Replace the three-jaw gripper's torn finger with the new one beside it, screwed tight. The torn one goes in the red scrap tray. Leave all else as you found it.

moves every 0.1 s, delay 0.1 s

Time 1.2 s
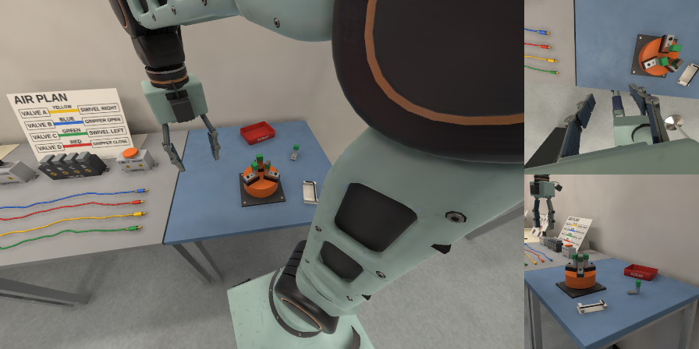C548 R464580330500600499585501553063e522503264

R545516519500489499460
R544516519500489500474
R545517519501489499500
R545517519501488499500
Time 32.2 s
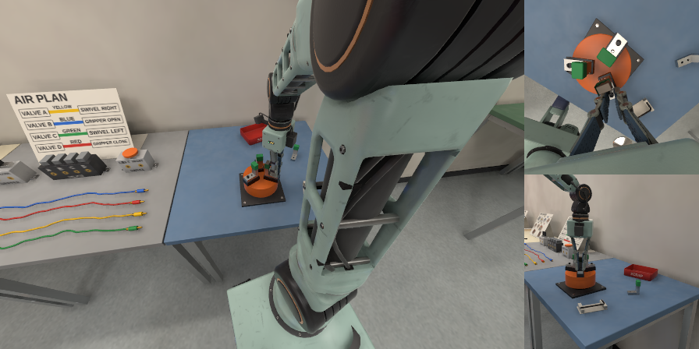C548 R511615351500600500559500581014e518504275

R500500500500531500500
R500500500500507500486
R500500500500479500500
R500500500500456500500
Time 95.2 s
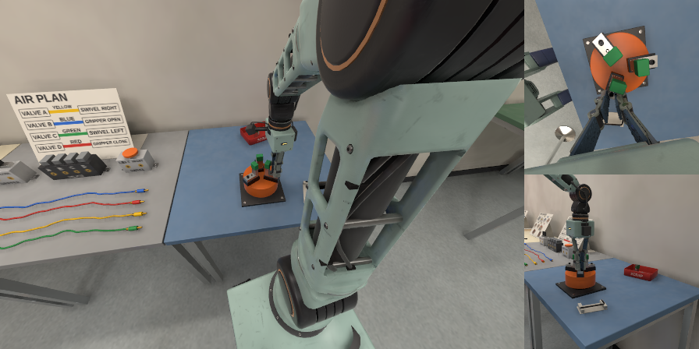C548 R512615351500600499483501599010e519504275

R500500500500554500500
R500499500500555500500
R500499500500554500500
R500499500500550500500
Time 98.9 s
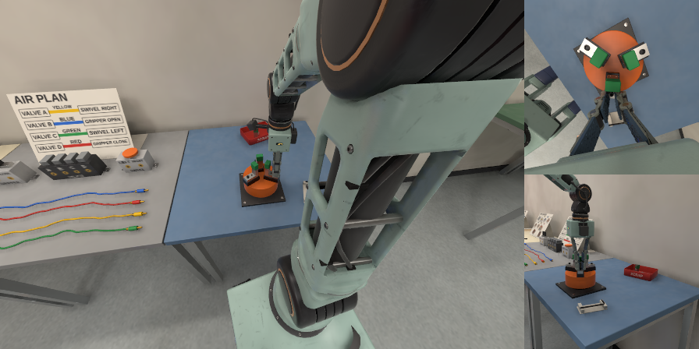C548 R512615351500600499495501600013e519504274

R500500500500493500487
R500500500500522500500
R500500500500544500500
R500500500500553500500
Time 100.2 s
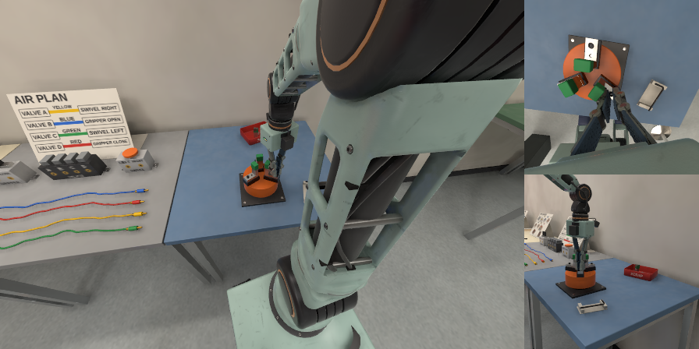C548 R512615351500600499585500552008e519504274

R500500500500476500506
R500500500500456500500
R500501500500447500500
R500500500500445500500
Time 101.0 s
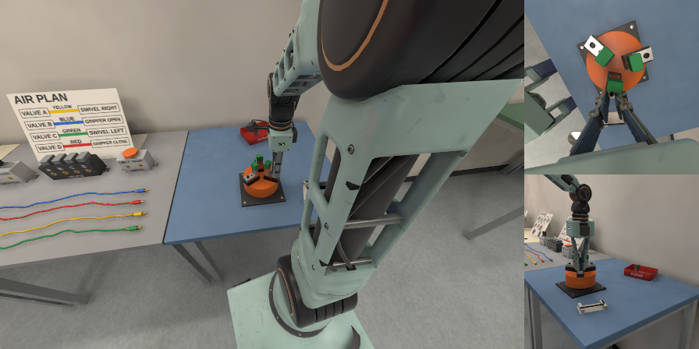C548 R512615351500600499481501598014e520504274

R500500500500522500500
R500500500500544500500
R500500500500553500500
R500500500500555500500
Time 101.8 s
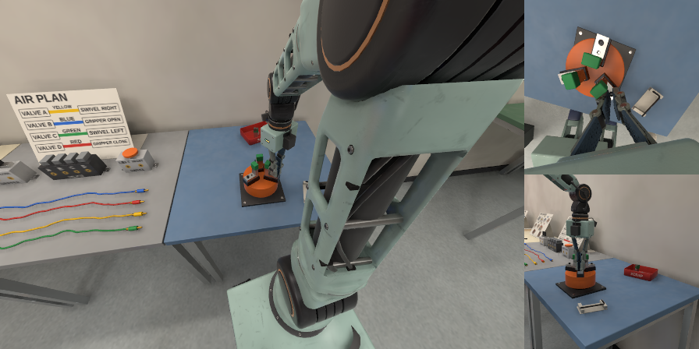C548 R512615351500600500583500556008e519504274

R500500500500479500506
R500500500500456500500
R500501500500446500500
R500500500500445500500
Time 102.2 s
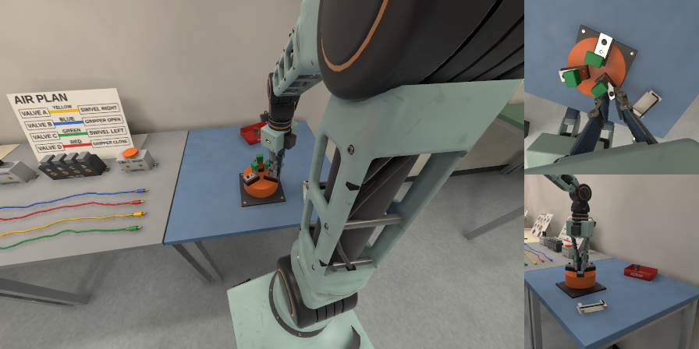C548 R512615351500600500553500585014e520504274

R500500500500446500500
R500500500500450500500
R500500500500468500500
R500500500500493500486
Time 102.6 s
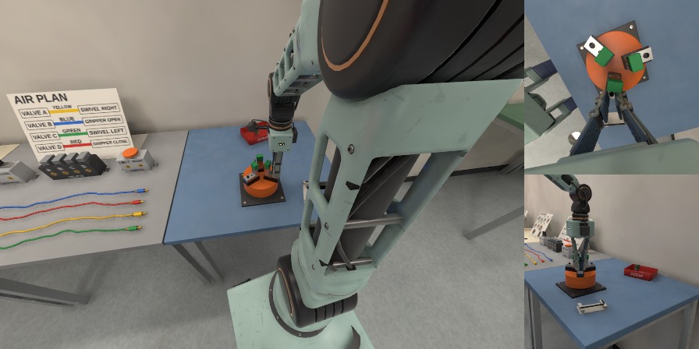C548 R512615351500600499486501599014e520504274

R500500500500521500500
R500500500500544500500
R500500500500553500500
R500500500500555500500
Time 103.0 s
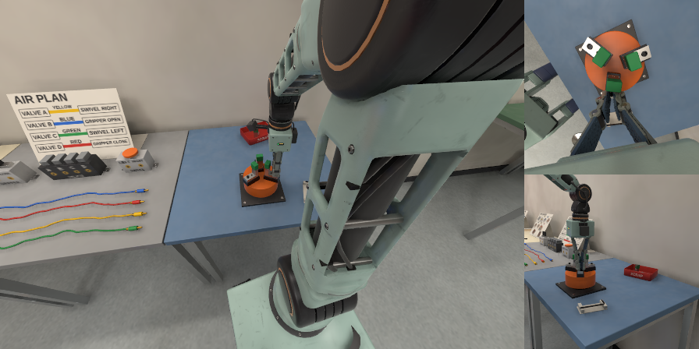C548 R512615351500600500510500599008e520504274

R500500500500554500500
R500500500500551500500
R500500500500531500500
R500500500500507500514
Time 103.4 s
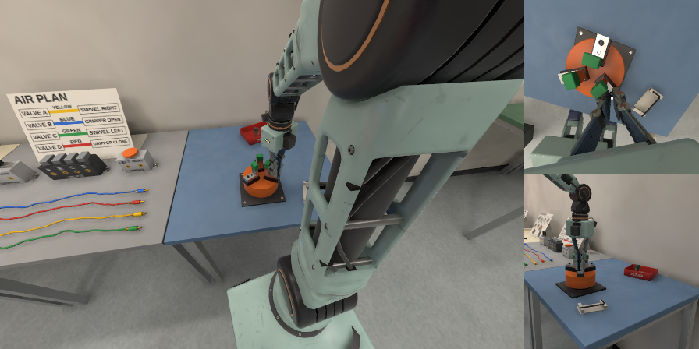C548 R512615351500600500583500556008e519504274

R500500500500479500506
R500500500500456500500
R500501500500446500500
R500500500500448500500
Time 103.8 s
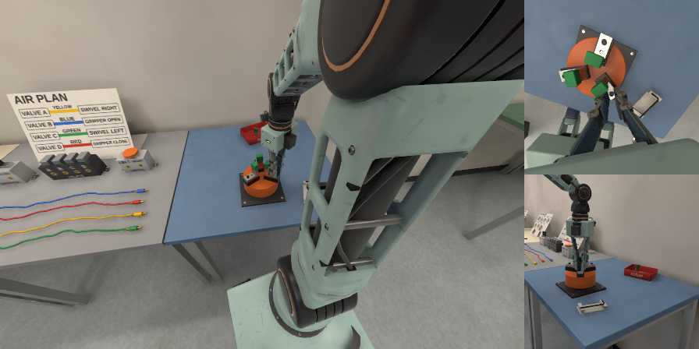C548 R512615351500600500562500578014e520504274

R500500500500461500500
R500500500500475500500
R500500500500481500500
R500500500500482500500
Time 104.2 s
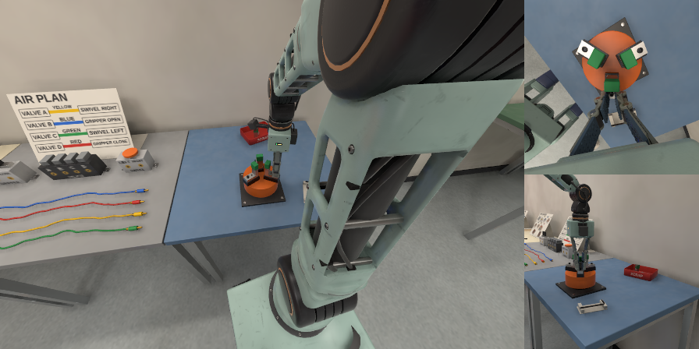C548 R512615351499600500503500600014e520504274

R500500500500482500500
R500500500500483499500
R500500500500490499500
R500500500500501500486
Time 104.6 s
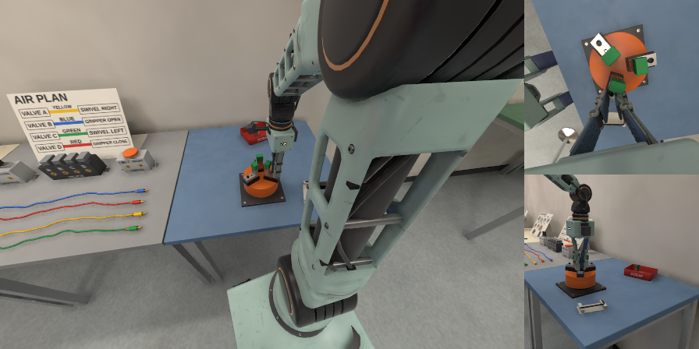C548 R512615351500600499479501598014e520504274

R500500500500523501500
R500500500500544500500
R500500500500553500500
R500500500500554500500
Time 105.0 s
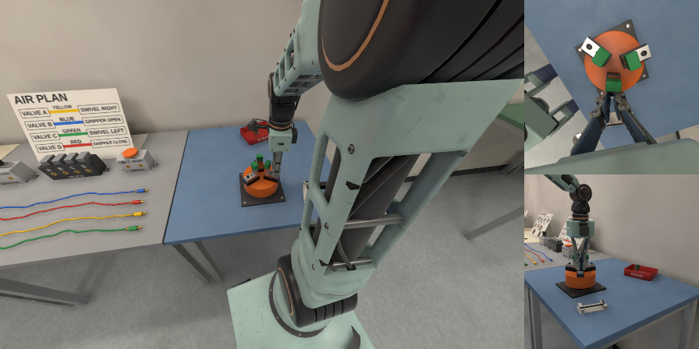C548 R512615351500600500511501599008e519504274

R500500500500554500500
R500500500500551500500
R500500500500532500500
R500500500500509500514
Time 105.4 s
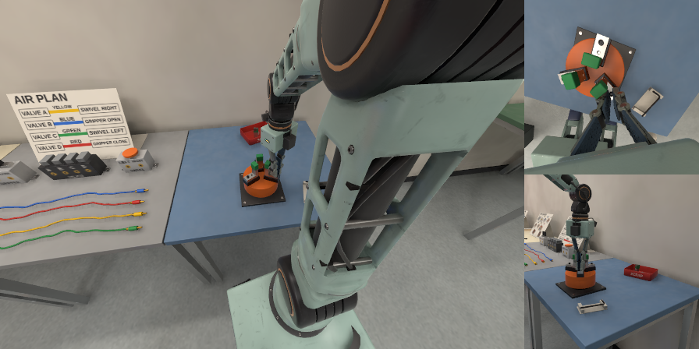C548 R512615351500600500580500560008e520504274

R500500500500494500506
R500500500500485500500
R500500500500482500500
R500500500500482500500
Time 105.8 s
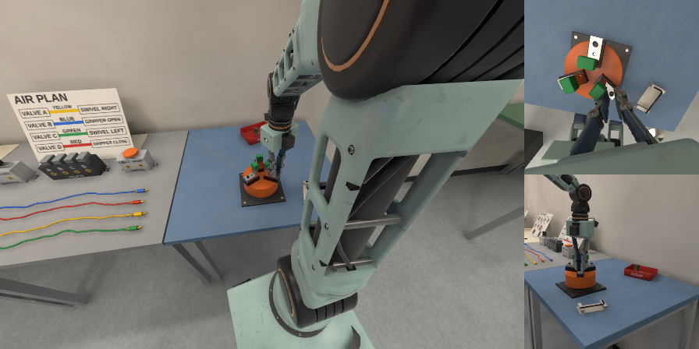C548 R512615351500600500578500562014e519504274

R500500500500481500500
R500500500500479500500
R500500500500467500500
R500500500500453500500
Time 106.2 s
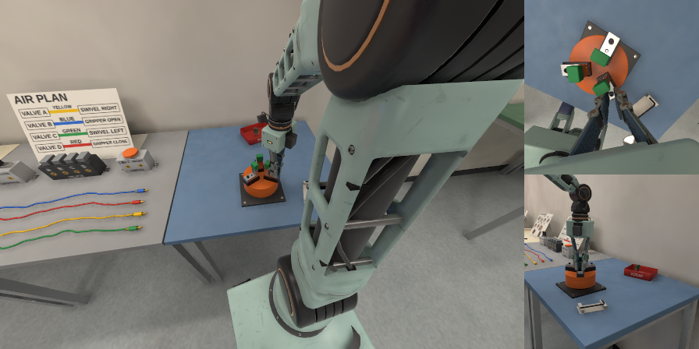C548 R512615351500600500557500582014e520504274

R500500500500446500500
R500500500500449500500
R500500500500469500500
hold
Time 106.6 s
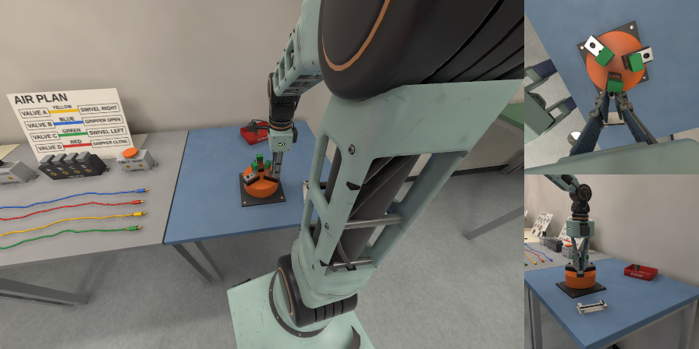C548 R512615351500600500480500598014e520504274

hold
R500500500500500500500
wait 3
R500500500500504500486
R500500500500523500500
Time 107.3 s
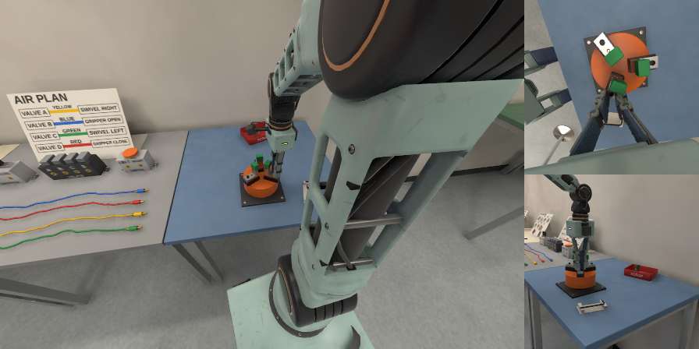C548 R512615351500600499477500597014e520504274

R500500500500544500500
R500500500500554500500
R500500500500554500500
R500500500500553500500
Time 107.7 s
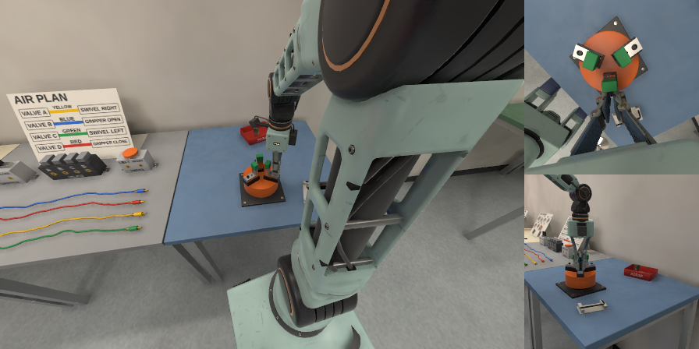C548 R512615351500600500541500591008e520504274

R500500500500551500500
R500500500500533500500
R500500500500507500514
R500500500500479500506
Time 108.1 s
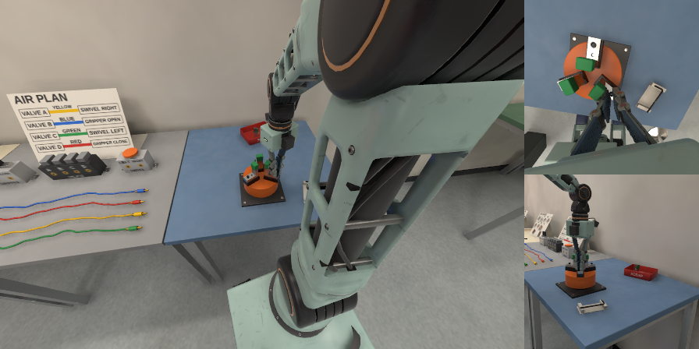C548 R512615351500600500584500554008e520504274

R500500500500456500500
R500500500500446500500
R500500500500446500500
R500500500500445500500
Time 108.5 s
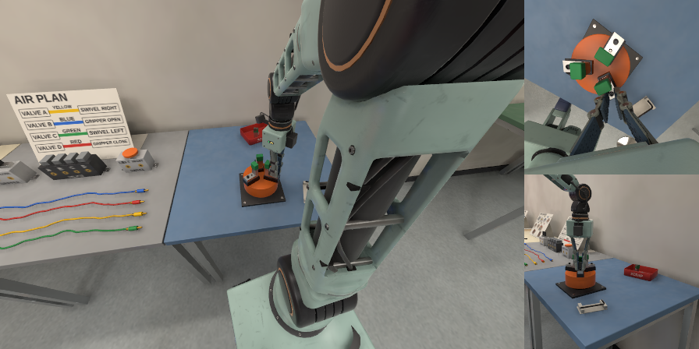C548 R512615351500600500545500589014e520504274

R500500500500449500500
R500500500500469500500
R500500500500489500500
hold
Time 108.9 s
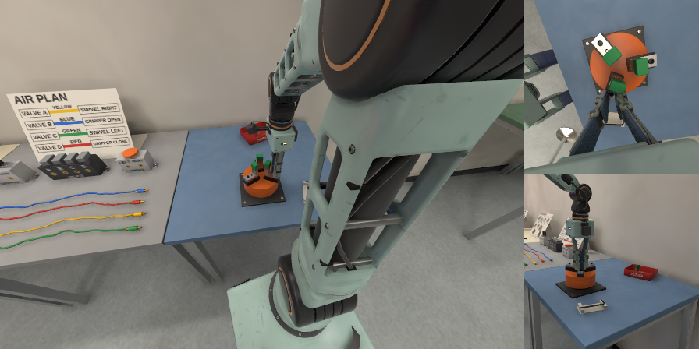C548 R512615351499600500478500598014e520504274

hold
hold
R500500500500504499486
R500500500500523499500
R500500500500543500500
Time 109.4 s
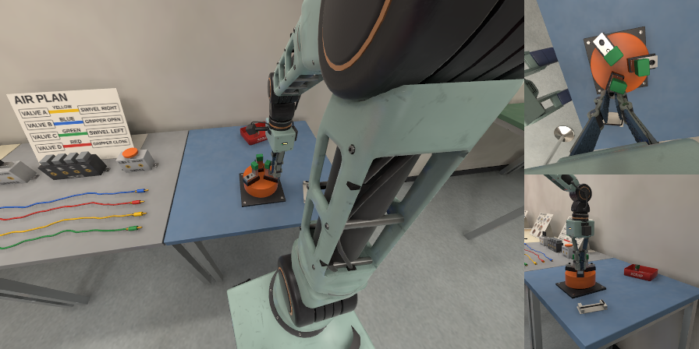C548 R512615351500600500479500598013e520504274

R500500500500553501500
R500500500500554500500
R500500500500555500500
R500500500500551500500
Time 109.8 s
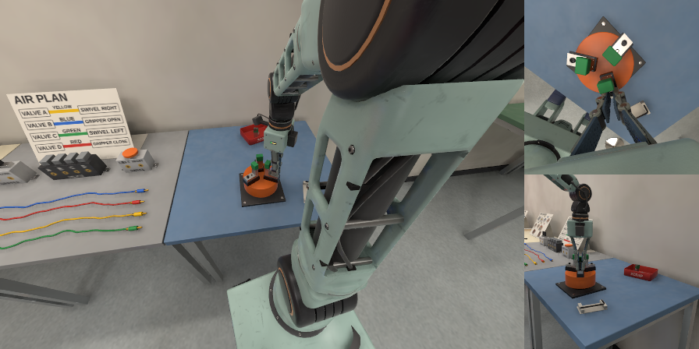C548 R512615351500600500550500587008e520504274

R500500500500531500500
R500500500500508500515
R500500500500479500506
R500500500500456500500
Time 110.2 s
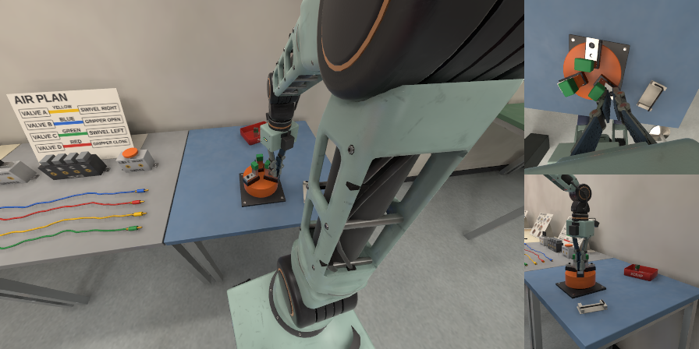C548 R512615351500600500584500555008e520504274

R500500500500447500500
R500500500500449500500
R500500500500461500500
R500500500500474500500
